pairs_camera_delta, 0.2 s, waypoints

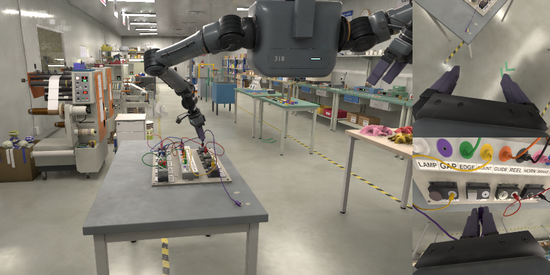R -24 -5 1667, 29 86 42, -40 -29 87, 13. L 530 -177 943, -31 74 59, 79 -15 60, 94. Base. Camera 1408, 1 -97 -24

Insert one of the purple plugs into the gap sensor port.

R: position x=+20 y=+8 z=+30 rotation rx=+1.4 ry=-0.5 rz=-6.3 grip=-13 | base forward=+0 left=+0 turn_left=+0.0
